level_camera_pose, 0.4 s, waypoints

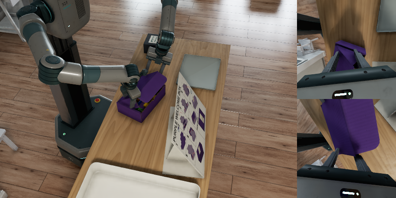R -153 1222 1125, -14 96 26, 50 29 -82, 61. L -31 1221 1311, -29 96 2, 94 29 -15, 60. Base. Camera 1345, -3 73 68, 100 4 0
R462805531486596526550529418061 L492805578471596502594529485060 B500500500

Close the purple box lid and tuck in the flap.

R462810530486596525550529418060 L494810578471596502595529485060
